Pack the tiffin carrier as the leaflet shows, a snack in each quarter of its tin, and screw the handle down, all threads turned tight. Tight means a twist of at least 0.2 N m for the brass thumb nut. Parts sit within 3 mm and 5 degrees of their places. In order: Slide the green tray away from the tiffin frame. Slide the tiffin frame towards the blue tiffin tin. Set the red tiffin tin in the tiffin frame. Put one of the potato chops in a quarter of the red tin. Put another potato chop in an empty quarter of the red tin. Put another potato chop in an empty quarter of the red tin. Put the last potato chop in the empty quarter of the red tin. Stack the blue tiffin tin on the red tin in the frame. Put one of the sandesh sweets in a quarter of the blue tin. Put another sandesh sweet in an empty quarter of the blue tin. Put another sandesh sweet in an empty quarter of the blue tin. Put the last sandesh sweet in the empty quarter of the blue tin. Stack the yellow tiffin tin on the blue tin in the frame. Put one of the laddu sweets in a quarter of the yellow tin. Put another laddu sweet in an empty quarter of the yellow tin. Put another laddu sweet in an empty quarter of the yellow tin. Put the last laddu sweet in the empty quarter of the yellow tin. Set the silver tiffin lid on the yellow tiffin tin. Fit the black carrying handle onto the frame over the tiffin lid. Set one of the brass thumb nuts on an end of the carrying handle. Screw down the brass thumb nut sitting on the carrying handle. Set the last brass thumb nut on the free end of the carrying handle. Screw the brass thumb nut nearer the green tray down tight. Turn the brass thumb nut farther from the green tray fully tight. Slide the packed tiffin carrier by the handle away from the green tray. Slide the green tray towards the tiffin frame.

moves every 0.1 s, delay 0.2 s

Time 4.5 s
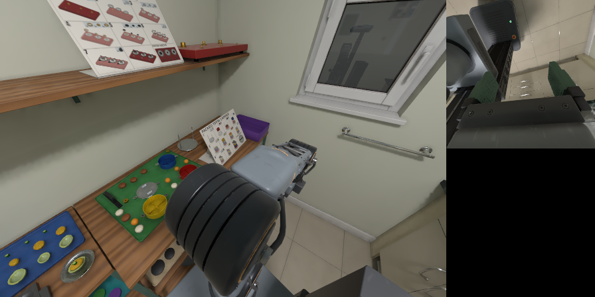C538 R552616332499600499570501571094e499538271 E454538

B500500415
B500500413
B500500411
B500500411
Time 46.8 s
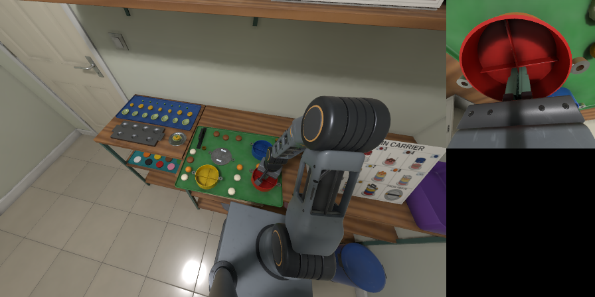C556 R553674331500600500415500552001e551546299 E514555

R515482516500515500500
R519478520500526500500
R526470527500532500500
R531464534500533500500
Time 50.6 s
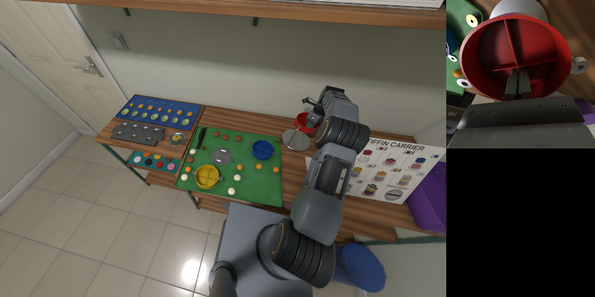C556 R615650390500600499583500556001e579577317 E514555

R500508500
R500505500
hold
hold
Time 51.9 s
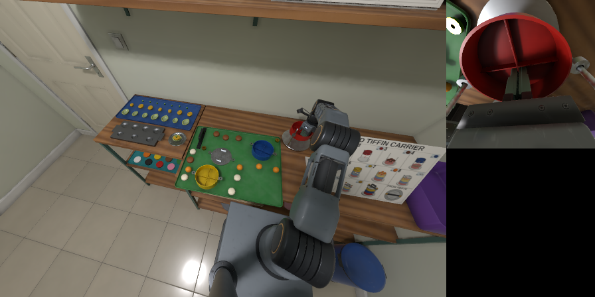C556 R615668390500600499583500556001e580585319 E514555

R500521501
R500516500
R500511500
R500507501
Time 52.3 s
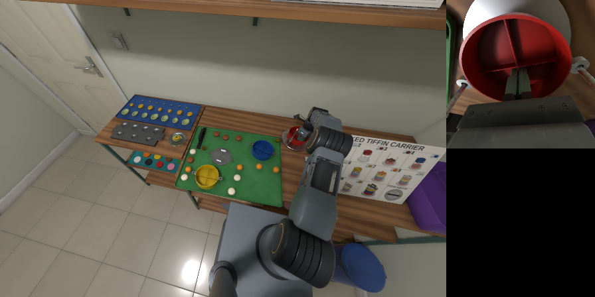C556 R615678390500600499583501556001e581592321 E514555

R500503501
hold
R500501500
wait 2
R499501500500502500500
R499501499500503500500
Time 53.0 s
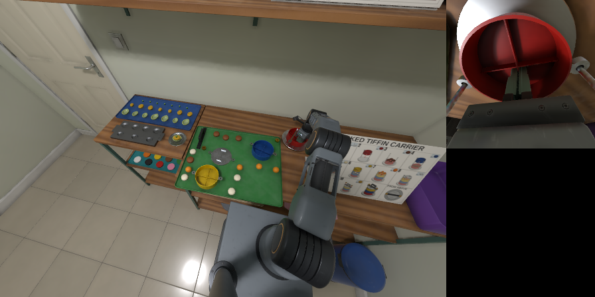C556 R615681390500600499583500556001e581594322 E514555

R498501497500505500500
R496501495500508500500
R495501493500512500500
R494501492500514500500
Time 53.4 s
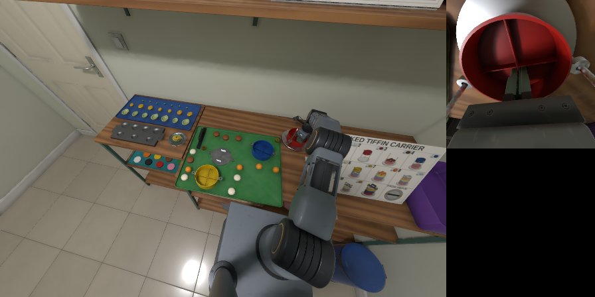C556 R615681390500600499584500554001e581593321 E514555

R494501491500517500500
R494500491500518500500
R494500491500518501500
R494500492500517501500
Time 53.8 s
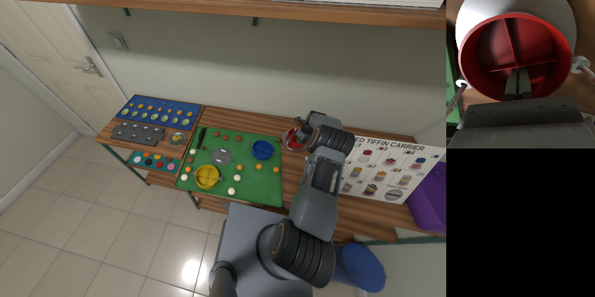C556 R613681387501600499592499540002e580589321 E514555

R494500491500518500500
R493500491500518500500
R494500493500517500500
R495500493499516500500
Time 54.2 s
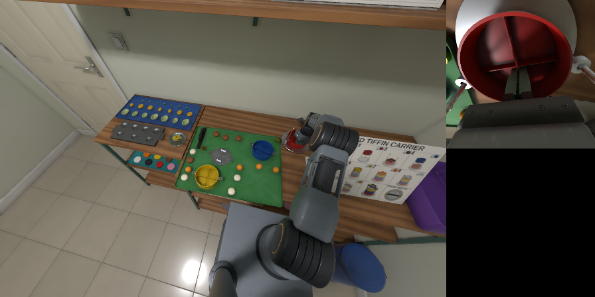C556 R611681384500600499598500518001e580585319 E514555

R495500494500515500500
R496500494500513500500
R496500495500511500500
R497501495500509501500
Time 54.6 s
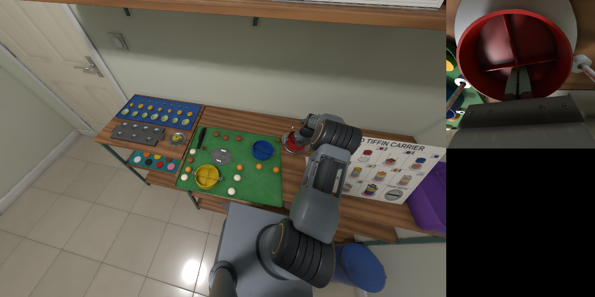C556 R609681382500600499600500500001e579582319 E514555

R497500496500507500500
R498500497499505500500
hold
hold
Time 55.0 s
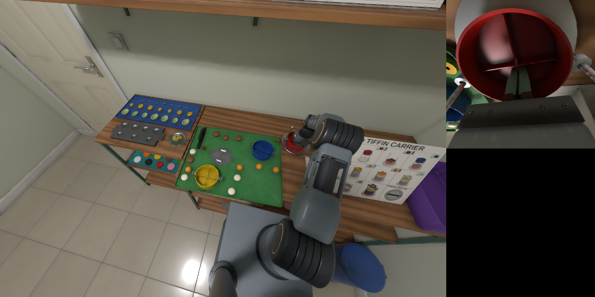C556 R608681381500600500599500490001e579581318 E514555

R500500500500500500500
hold
hold
R500499500
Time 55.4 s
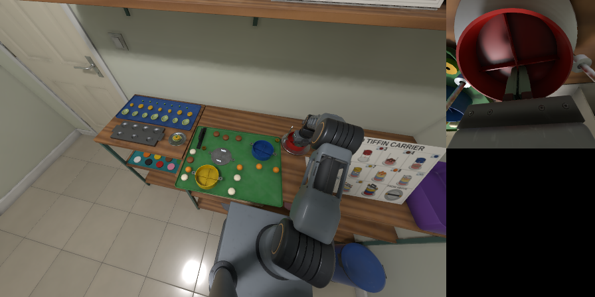C556 R608681381500600499599500489001e579581318 E514555

R500500500500501500513
hold
hold
hold
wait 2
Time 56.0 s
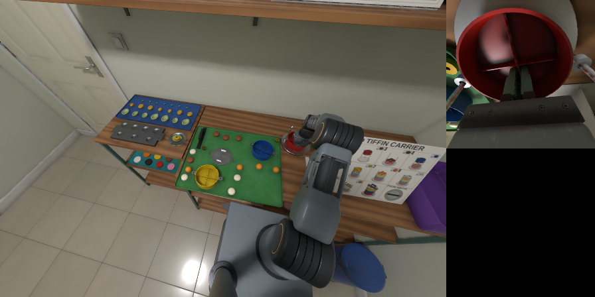C556 R608681381500600499599500489011e579581318 E514555

R500499500
R500492499500501500500
R499482498500502500500
R498466498
R496454498500501500536
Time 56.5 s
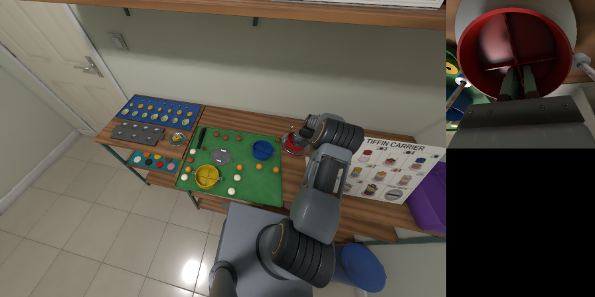C556 R608680380500600499599500488014e578580318 E514555

R490449498500503500500
R482452497499505501500
R470467496499508501500
R459485496500512500500
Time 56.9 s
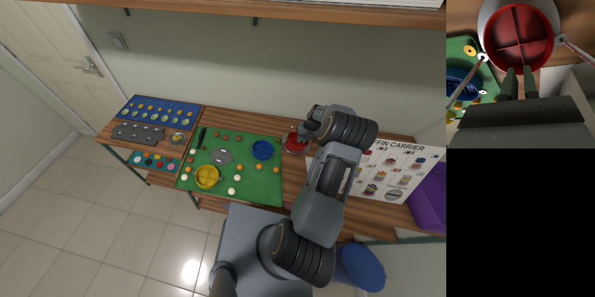C556 R606662380500600500599500485014e575569313 E514555

R446501498500516500500
R437511500500519500500
R434516504500520500500
R434517508501520501500
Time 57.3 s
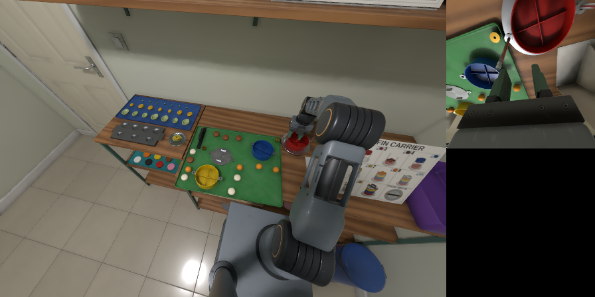C556 R589654378500600499595500468044e566559310 E514555

R435516514501521501500
R435516519500521501500
R437516525500521501500
R440516528500520500500
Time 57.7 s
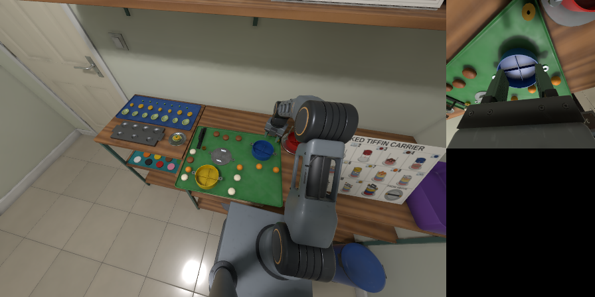C556 R561660381500600500581500441050e554560313 E514555

R447514529501518500500
R455513527501516501500
R468509521501512501500
R481505514500507501500
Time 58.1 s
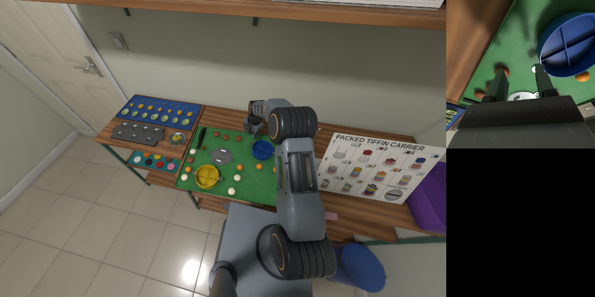C556 R536667392501600499561499421050e542571321 E514555

R491502508
hold
R501500501501500500500
hold
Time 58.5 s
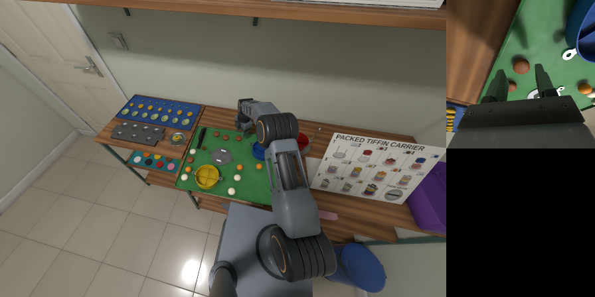C556 R526670398500600499551499414050e537580324 E514555

hold
hold
R500500500
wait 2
R499507499
R498514498
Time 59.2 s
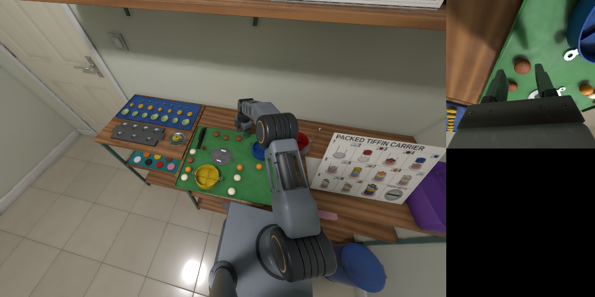C556 R526670399500600500551500414050e537579324 E514555

R498521498
R498522500500500500497
R499519500
R500513500
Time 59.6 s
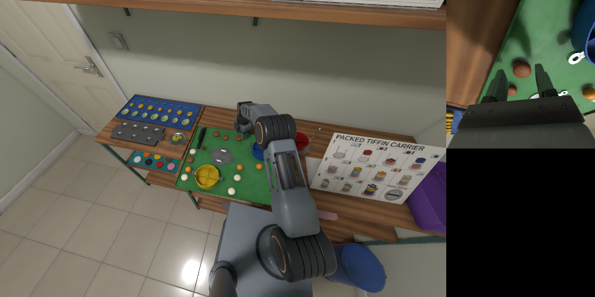C556 R525675398500600500551500414050e537582325 E514555

R500507500
hold
R500500500500500500497
hold
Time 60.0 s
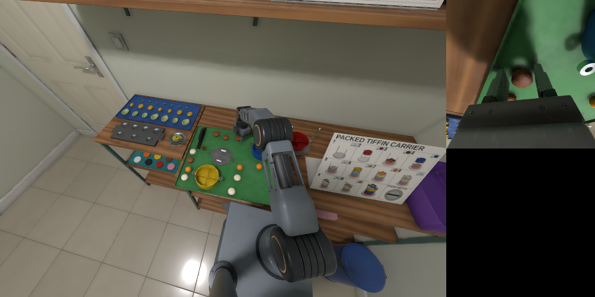C556 R525681398500600500551500414047e536586327 E514555

R500500500500500500497
hold
R500500500500500500497
hold
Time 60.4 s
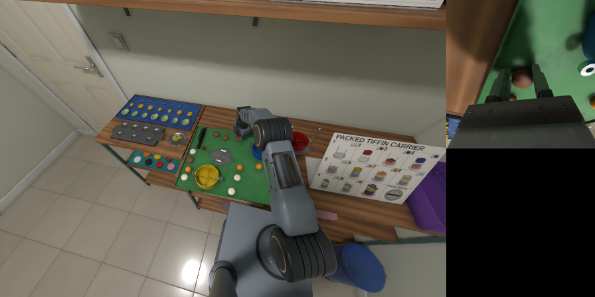C556 R525681398500600500551500414041e536586327 E514555

R500500500500500500497
hold
R500500500500500500497
R501499500
R503492499
R506484499
R514481497
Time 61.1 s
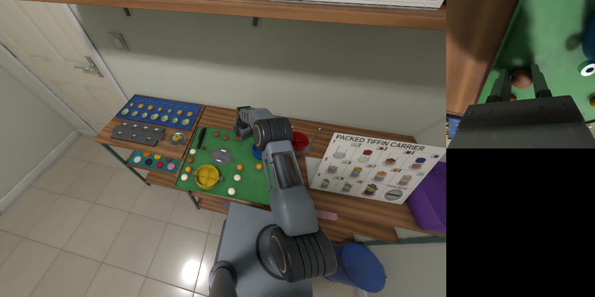C556 R525681398500600500551500414039e536586327 E514555

R524481495
R538476493
R549470491
R555467490
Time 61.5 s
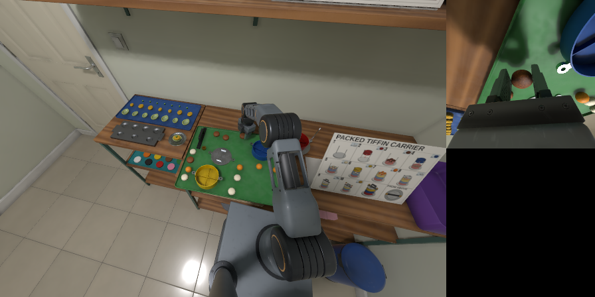C556 R533673397500600500551500414039e539580325 E514555

R556466490
R556465489
R556465489
R556466490
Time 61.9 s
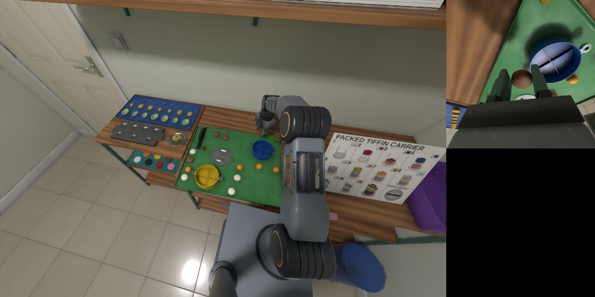C556 R556659393500600500551501414039e550568319 E514555

R555468490
R548472491
R540478493
R533487494
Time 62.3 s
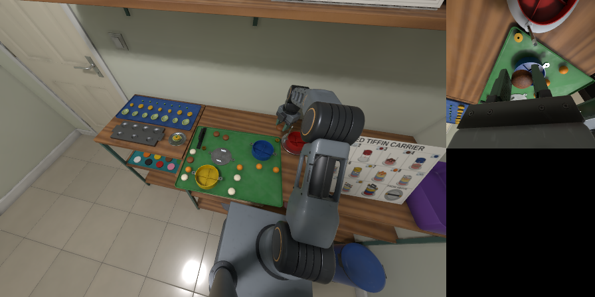C556 R579645389499600500551501414039e561561313 E514555

R530494494
R534500494
R537503494500501499500
R530504495
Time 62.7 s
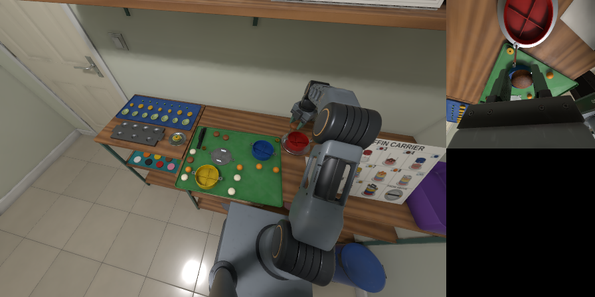C556 R594640386499600500551501414039e567560310 E514555

R519503496
R509502498
hold
R500500500
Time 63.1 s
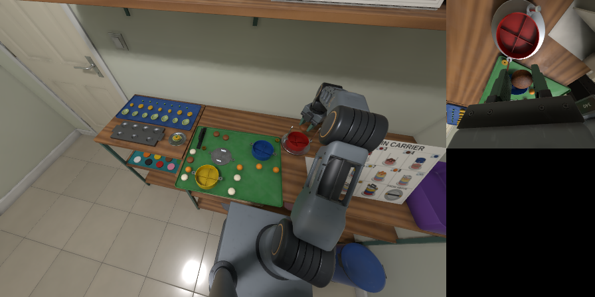C556 R605641384500600500550500414039e572563310 E514555

hold
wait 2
R500508500
R500517501
R500529501
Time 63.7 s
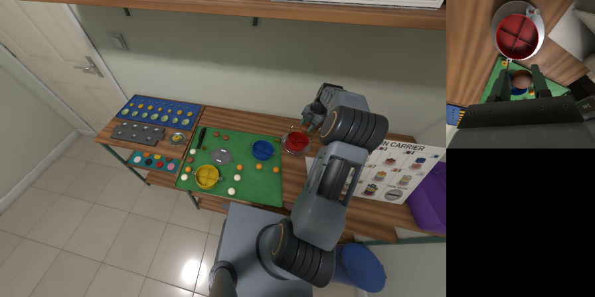C556 R605641384500600500550500414039e573563310 E514555

R500538500
R500542500
R500541500
R500537501
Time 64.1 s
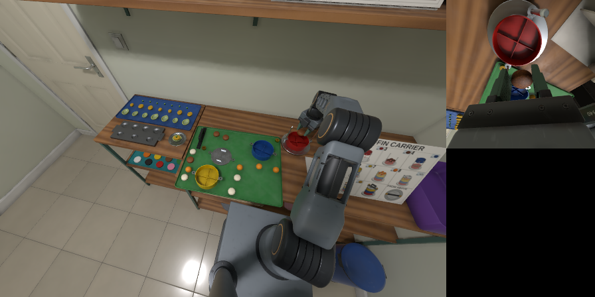C556 R605653384500600500550500414039e574567313 E514555

R500533500
R500527500
R500523500
R501518501
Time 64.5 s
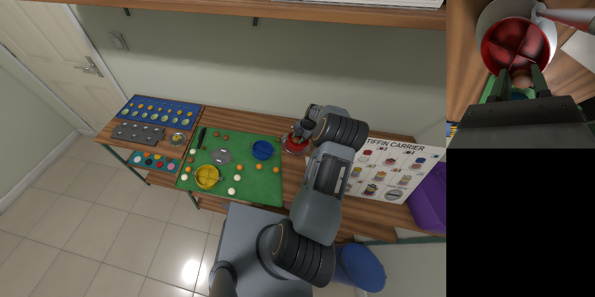C556 R605669384500600500550500414039e576575317 E514555

R500514500500500500505
R500507500
hold
R500500500
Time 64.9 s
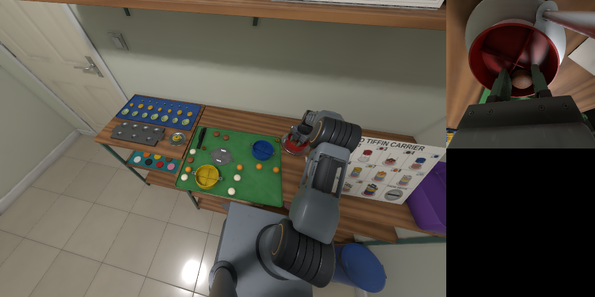C556 R605677384500600500550500414039e577580319 E514555

hold
hold
R500490500
R500479500
R500465499
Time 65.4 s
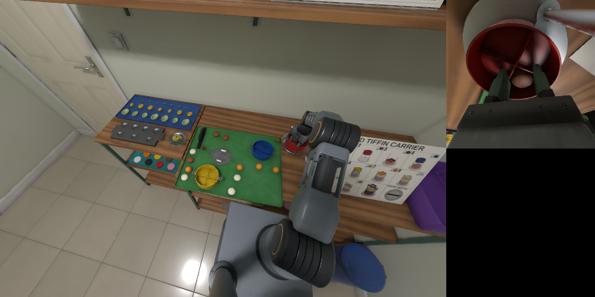C556 R605678384500600500550500414044e577580319 E514555

R500455499
R498448500500499500500
R495447501499499500506
R493454501499499500500
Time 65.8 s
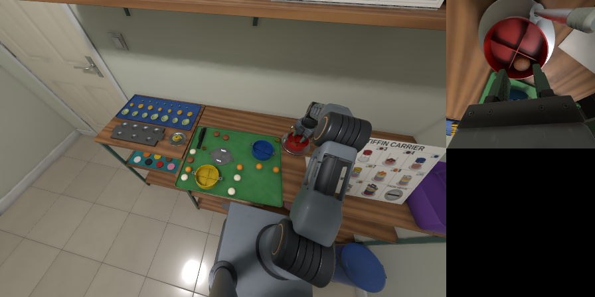C556 R605661384500600501550500414044e575573316 E514555

R491463501500498500500
R484477502500497500500
R474489505500496500500
R459500508500493500500
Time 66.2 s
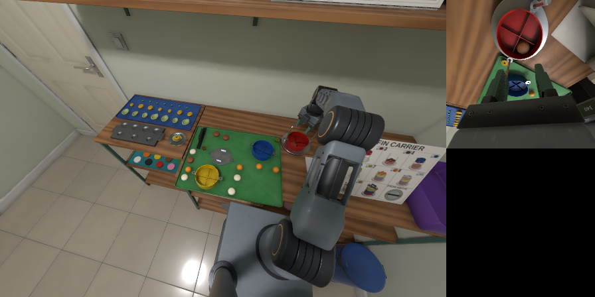C556 R602643385500600500553500415050e572564311 E514555

R445507510500490500500
R438512511500488500500
R436517512500487501500
R436521511499486501500
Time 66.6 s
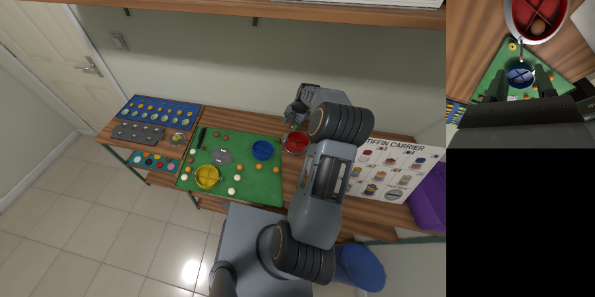C556 R582644388501600500562500422050e564561311 E514555

R437521511500486500500
R437521511500487500500
R437521511500487501500
R438522511500487501500
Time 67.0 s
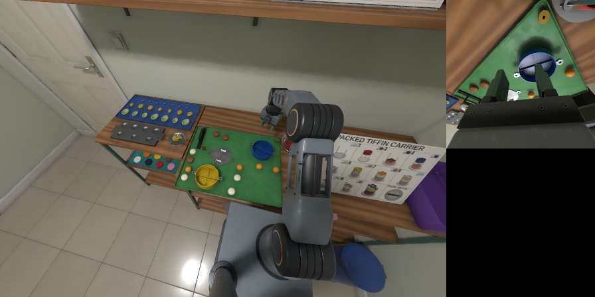C556 R555652392501600500577499436050e553564316 E514555

R438521512501488500500
R438521511500488500500
R439521511500488500500
R445519510500489501500
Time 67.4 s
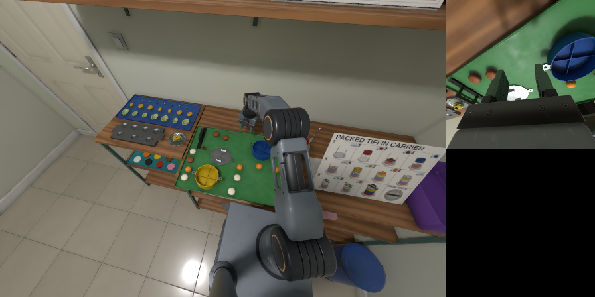C556 R528661397501600500587499451050e540572321 E514555

R455516508500491501500
R469511506501494501500
R481506504501496500500
R491502502
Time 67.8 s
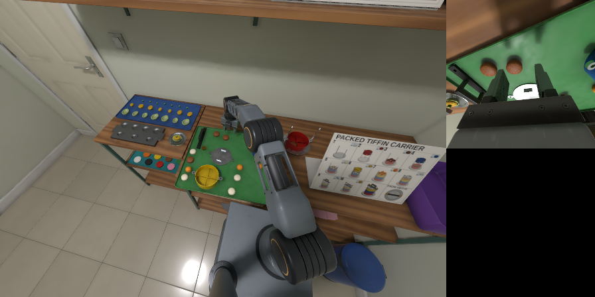C556 R507669401500600499594500465050e529585325 E514555

hold
hold
hold
hold
hold
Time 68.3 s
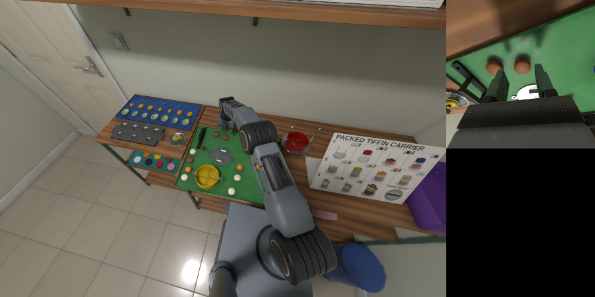C556 R503670401500600500594500467050e526589325 E514555

hold
R500507499
R501514499
R501521499
R500521500500500500497
R500519499
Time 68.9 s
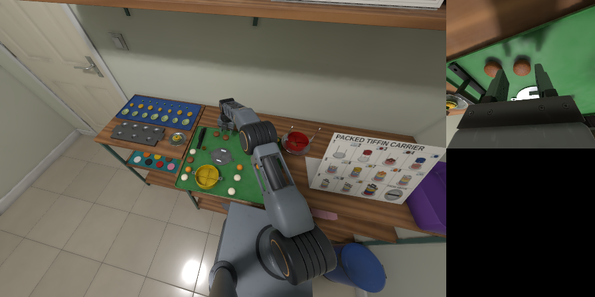C556 R503673401500600500594500467050e526590326 E514555

R500513500
R500507500
R500502500500500500497
R500500500500500500497
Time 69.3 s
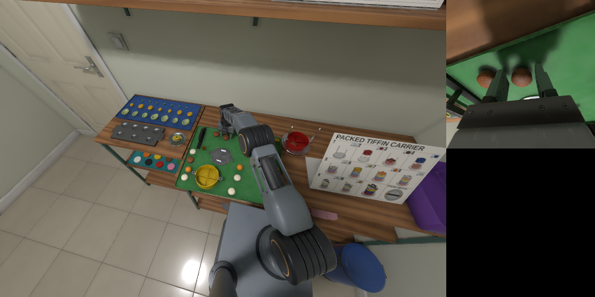C556 R503681401500600500594500467049e526595327 E514555

R500500500
R500500500500500500497
hold
R500500500500500500497
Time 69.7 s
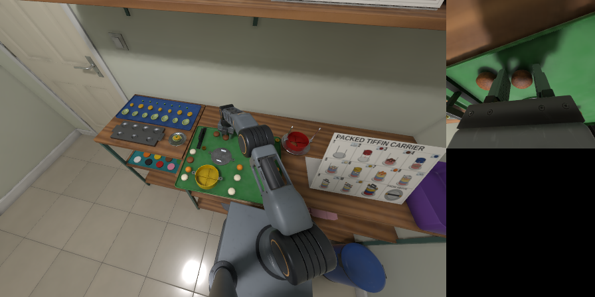C556 R503681401500600500594500467044e526596327 E514555

hold
R500500500500500500497
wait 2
R502493500
R505486499
